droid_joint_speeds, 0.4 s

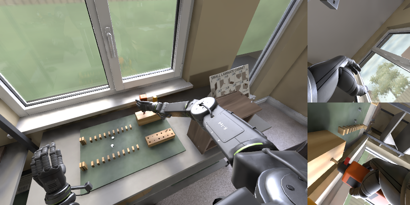R joints 69 28 -120 43 -110 -33 128, 733 -223 903, 96 -8 -27, 8 100 -1, 30, tips 13 14 104, 18 59 105, 3 54 105, -10 54 102, -23 79 90. L joints -8 30 -30 111 46 58 -46, 454 174 1078, 98 2 21, 21 8 -98, 40, tips 13 -13 105, 18 -66 105, 3 -66 105, -10 -67 102, -23 -68 91. Torso joints 800. Base. Head -24 42. Camera 130 -34 1477, 68 -30 -67, -41 -91 0

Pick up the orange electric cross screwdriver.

[0.03, 0.05, 0.02, 0.09, 0.02, 0.04, -0.05, 0.82, 0.003, 0.017, -0.010, 0.000, -0.008, -0.002, 0.000, 0.000, 0.000, 0.000, 0.000, 0.000, -0.001, -0.004, 0.001, 0.00, 0.00, 0.00, 0.00, 0.00, 0.00, 0.00, 0.50, 0.000, 0.000, 0.000, 0.000, 0.000, 0.000, 0.000, 0.000, 0.000, 0.000, 0.000, 0.000, 0.000, 0.000, 0.000, 0.000, 0.000, 0.000, 0.000, 0.00, 0.00]
